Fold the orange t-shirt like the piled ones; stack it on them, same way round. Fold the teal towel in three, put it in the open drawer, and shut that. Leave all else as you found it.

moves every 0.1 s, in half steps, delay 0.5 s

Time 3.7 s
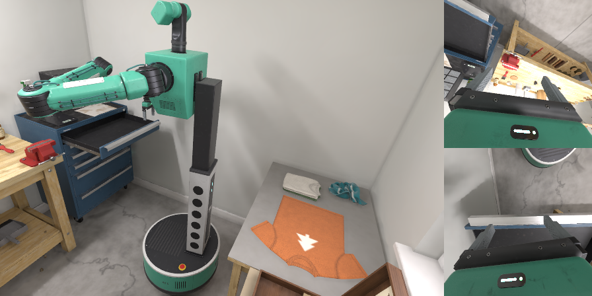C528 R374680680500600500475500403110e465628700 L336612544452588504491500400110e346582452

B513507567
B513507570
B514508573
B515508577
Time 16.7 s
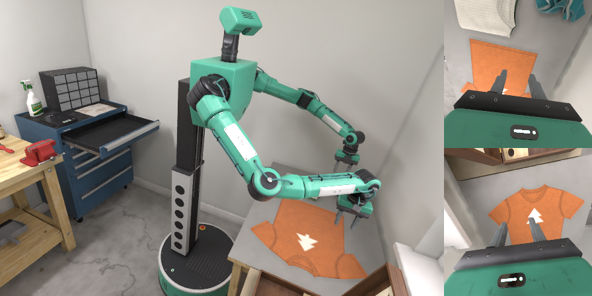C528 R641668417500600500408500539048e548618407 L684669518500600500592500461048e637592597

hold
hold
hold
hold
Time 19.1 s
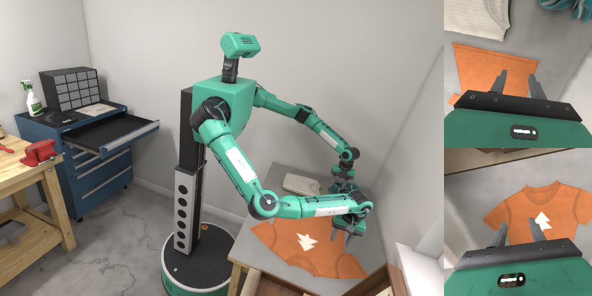C528 R645694418500600500408500539048e552642409 L687694520500600500592500461048e639617597

hold
hold
hold
hold
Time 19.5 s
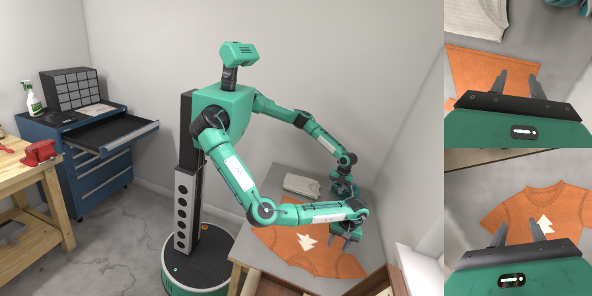C528 R645702418500600500408500539048e552651409 L687703520500600500592500461048e640625597

R498518496 L498520496
R496540492 L496540492
R495558488500502500500 L497558488500502500500
R493566486 L499564486
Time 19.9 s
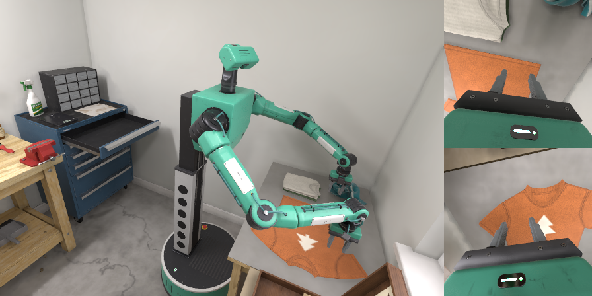C528 R645703418500600500408500539048e552653408 L688703520500600500592500461048e640627597

R493572484 L497570486500502500500
R495570486 L499568488
R495560488500502498500 L499560490500502498500
R495546490 L499548490500502498500
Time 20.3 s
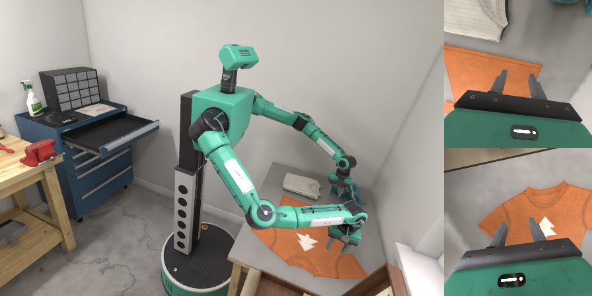C528 R645707417500600500408500539048e551654409 L687708519500600500592500461048e639629595

R496526494 L498524496
hold
hold
hold
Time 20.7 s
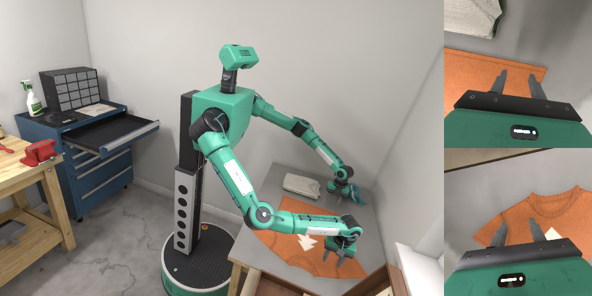C528 R644721414500600500408499540048e551658412 L688721516499600500592501460048e637637588

L498498500
hold
R496500502 L498500500
R496504502 L498504502
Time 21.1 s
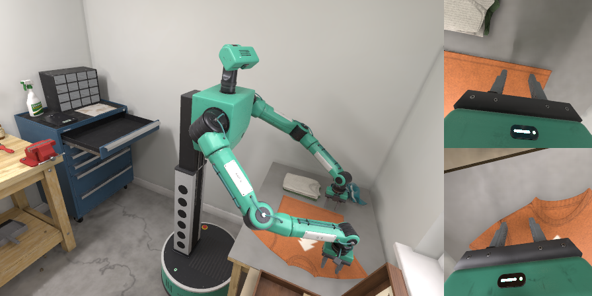C528 R644729412500600500409500541048e551659414 L688729514500600500591500459048e636640585

R494508502 L498508500
R494508502 L500508500e499502482
R494508502 L500508500
R494508500 L498508500
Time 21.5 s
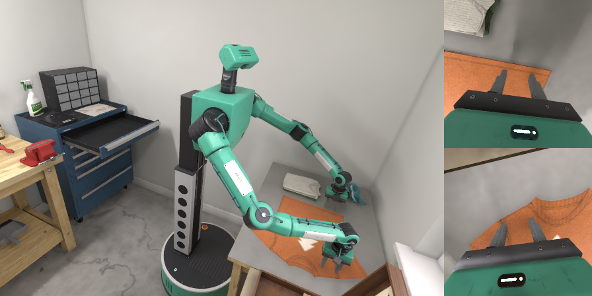C528 R643729412500600500409500541048e551659414 L688729514500600500591500459048e636640585

R494510502 L496510500
R494508502 L498508500
R496508502498500502500 L500508500
R494508502 L500508502
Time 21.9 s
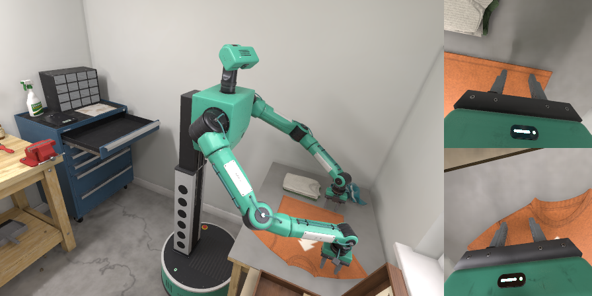C528 R643731413500600500409500541048e550660414 L688731514500600500591500459048e635641584

R496508502500500500500 L498510502
R496508500 L498508502
R496506502 L498506500
R496506502 L498504500
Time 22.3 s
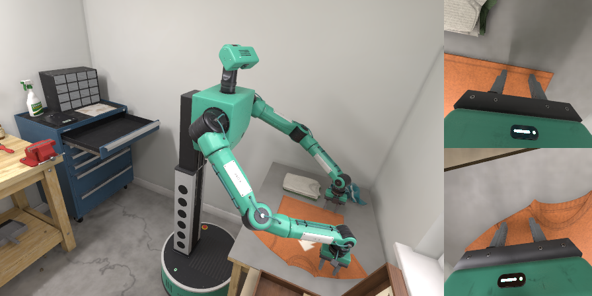C528 R642733413500600500409500541048e550661414 L688733514500600500591500459048e635642582

R498504502 L496504500
R498504500 L498504502
R498504502 L498506502
R498496502 L498498502
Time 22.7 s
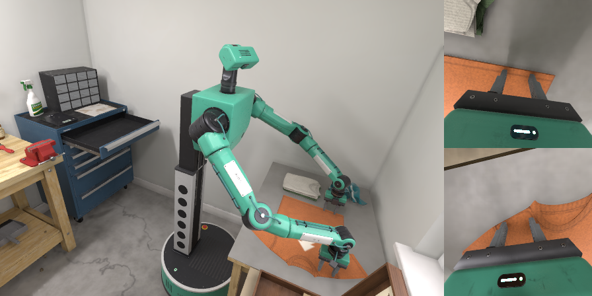C528 R642736413500600500409500541048e550661415 L688736514500600500591500459048e634643581

hold
hold
L496498500
hold
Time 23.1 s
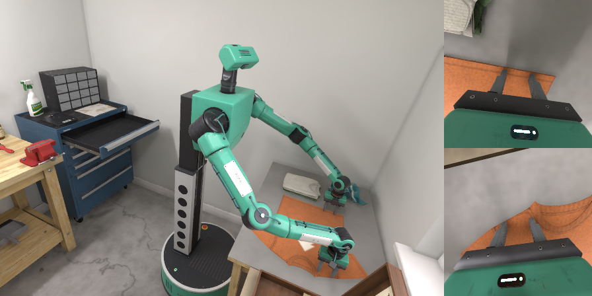C528 R641737413500600500409500541048e550662416 L689737514500600500591500459048e634644580

hold
hold
R498500500 L498500502
R498502500 L498502502
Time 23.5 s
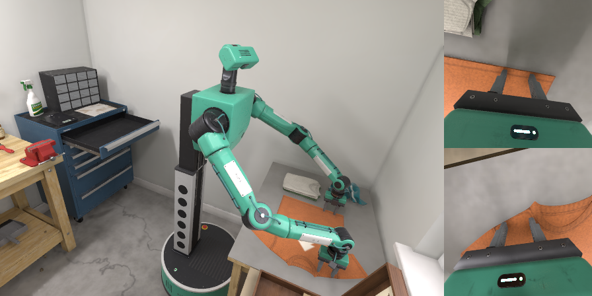C528 R641737413500600500409500541048e550662416 L689737514500600500591500459048e634644580

R498504502
R498504502 L498502502
R498506502 L498504502
hold
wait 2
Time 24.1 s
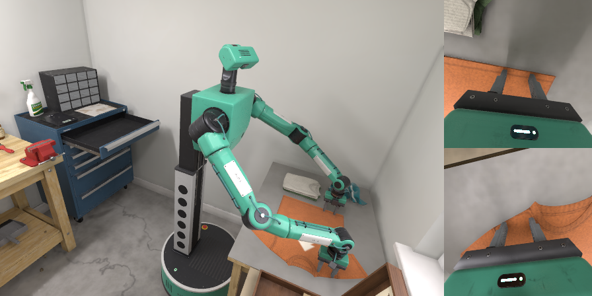C528 R641737413500600500409500541048e550662416 L689737514500600500591500459048e634644580

L498506502
hold
L498504502
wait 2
R498504502500500500490 L498504502500500502490
R498504502500500500490 L498504502500500502490
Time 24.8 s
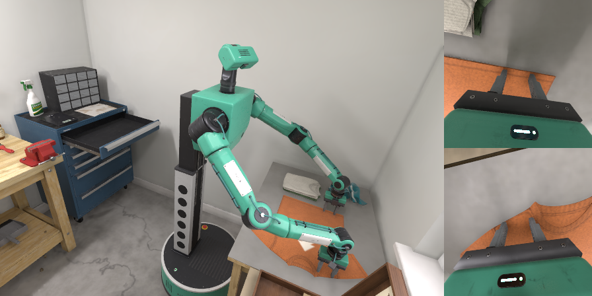C528 R641737413500600500409500541048e550662416 L689737514501600500591499459048e634644580

R498504500500500500490 L496504502500500500490
R498506500500500500490 L496504502500500500490
R498504500500502500490 L498504502500500500490
R498504502500502500490 L498504502502500500490
R496504502500500500490 L498504502502500500490
R496506502500500500490 L496504502500500502490
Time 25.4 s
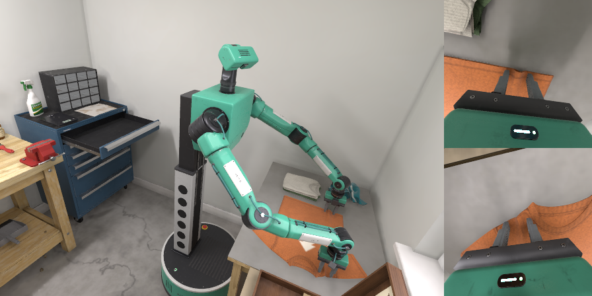C528 R642737413500600500409500541038e550662416 L689737514500600500591500459038e634644580

R496506500500500500493 L496504502500500502494
R498504500 L498504504500500500495
hold
R498506500 L498506502
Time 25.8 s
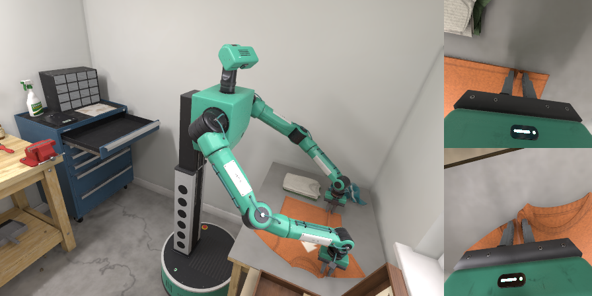C528 R642737413500600500409500541019e551662416 L689737514500600500591500459019e634644580

hold
L498504502
R498504500 L498504502500500500490
hold
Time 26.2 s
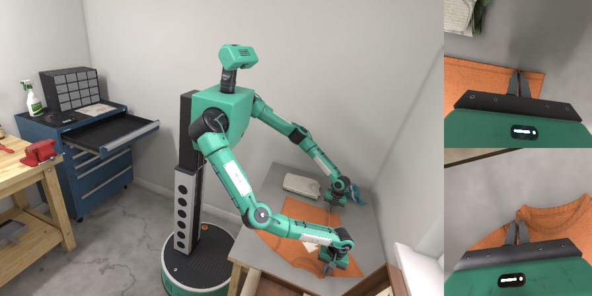C528 R642737413500600500409500541006e550662416 L688737514500600500591500459004e634644580

hold
hold
R498506500
hold
hold
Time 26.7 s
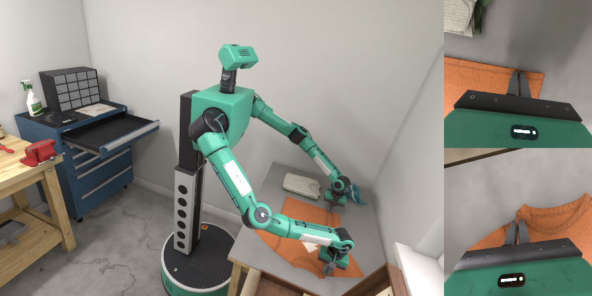C528 R642737413500600500409500541005e551662416 L688737514500600500591500459004e634644580

R498504500
hold
hold
hold
R496506500
hold
hold
R498504500
hold
R498506500
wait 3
R496504500
hold
hold
R498506500
hold
hold
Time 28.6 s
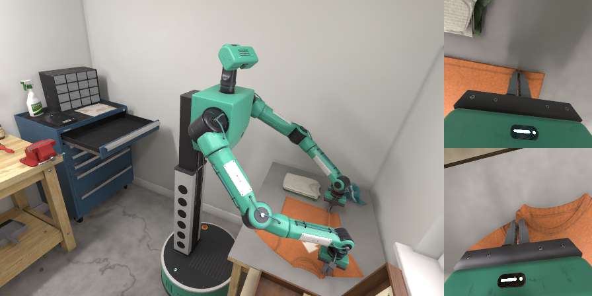C528 R642737413500600500409500541005e551662416 L688737514500600500591500459004e634644580

R498504500
hold
hold
R498506500
hold
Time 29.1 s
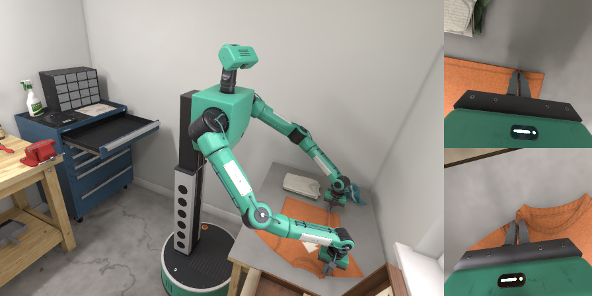C528 R642737413500600500409500541005e551662416 L688737514500600500591500459004e634644580

hold
R498504500
hold
hold
R496506500
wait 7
R498504500
hold
R498506500
hold
hold
hold
R496502500 L498500502
R496488502 L498486504
R494470502 L496468504
R494456502 L496454504
R492452502 L494452504
R494454504 L494452502
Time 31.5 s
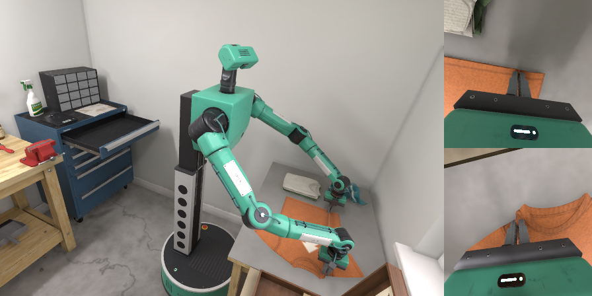C528 R642737413500600500409500541005e551662416 L688737514500600500591500459004e634644580

R494454502 L496454502
R496456500 L496456502
R496456502 L494456504
R494454504500498500500 L494454504
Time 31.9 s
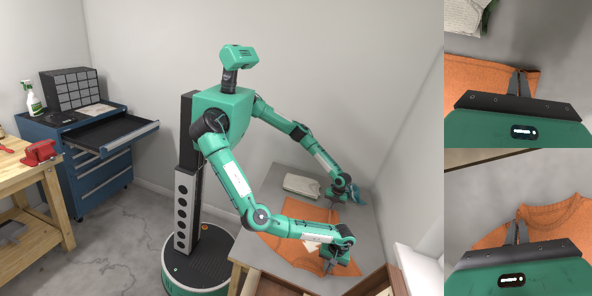C528 R641731413500600500409500541005e549662414 L688730515500600500591500459004e635641584

R494456502 L494458504e508478504
R496472500 L496474502
hold
L498500500
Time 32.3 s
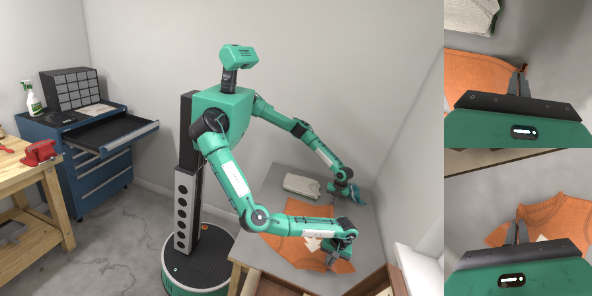C528 R640722413500600500409500541005e547660410 L687721515500600500591500459004e637637588

hold
hold
hold
R496498502
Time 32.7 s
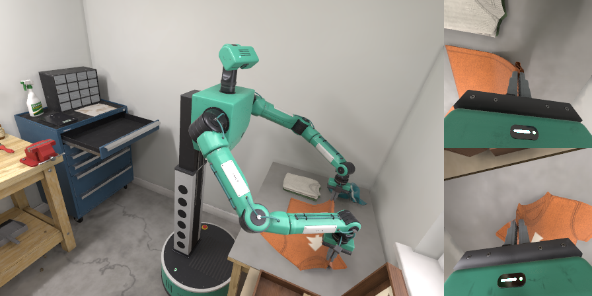C528 R640715414500600500409500540005e546658408 L687714515500600500591500459004e638633591

hold
hold
hold
hold
R498492502 L498494502
